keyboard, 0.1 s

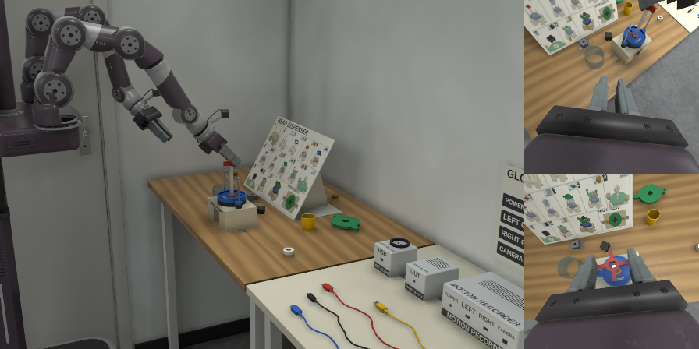R -98 583 2020, 63 73 29, 42 0 -91, 55. L -337 559 2207, 69 67 -28, -38 0 -92, 18. Base. Camera 803, 0 30 95, 100 0 0

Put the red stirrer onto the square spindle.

R> x10 L> d20 f7 s6 e3
